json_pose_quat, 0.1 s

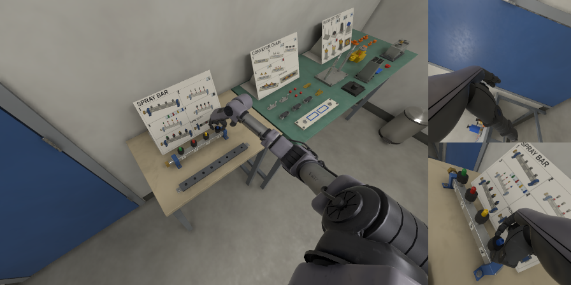R 534 -526 938, -1 -2 -100, 96 29 -1, 18, tips 15 23 124, 23 70 126, 5 44 74, -11 40 66, -27 38 59. L 503 376 929, 42 55 -72, -89 9 -45, 96, tips 15 12 123, 26 -105 124, 5 -106 125, -16 -106 122, -40 -102 103. Base. Head -53 56. Camera 203 -57 1655, 34 -45 -83, -80 -60 0
{"right": {"position": [0.534, -0.526, 0.938], "rotation": [0.003, 0.595, 0.804, -0.011], "gripper": 0.018, "thumb": [0.015, 0.023, 0.124], "index": [0.023, 0.070, 0.126], "middle": [0.005, 0.044, 0.074], "ring": [-0.011, 0.040, 0.066], "little": [-0.027, 0.038, 0.059]}, "left": {"position": [0.503, 0.376, 0.929], "rotation": [0.369, -0.674, 0.639, 0.039], "gripper": 0.096, "thumb": [0.015, 0.012, 0.123], "index": [0.026, -0.105, 0.124], "middle": [0.005, -0.106, 0.125], "ring": [-0.016, -0.106, 0.122], "little": [-0.040, -0.102, 0.103]}, "base": [0.000, 0.000, 0.000], "head": [-0.923, 0.979]}

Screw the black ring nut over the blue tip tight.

{"right": {"position": [0.536, -0.525, 0.939], "rotation": [-0.001, 0.407, 0.914, -0.003], "thumb": [0.014, 0.023, 0.124], "index": [0.022, 0.069, 0.126]}}
